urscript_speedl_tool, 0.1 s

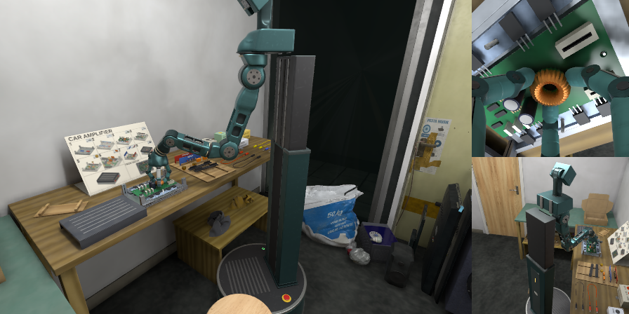R -377 538 1079, -7 100 -1, 97 7 -24, 35, tips 0 -26 151, 23 13 152, -22 13 152. Base. Camera 1422, 0 35 94, 100 0 0

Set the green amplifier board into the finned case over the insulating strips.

speedl(in_tool([-0.003, -0.003, 0.020, 0.00, 0.00, 0.00]), a=5)
rq_move(219)
set_thumb([0.000, 0.000, 0.000])
set_index([0.000, 0.000, 0.000])
set_middle([0.000, 0.000, 0.000])
set_base([0.000, 0.000, 0.00])
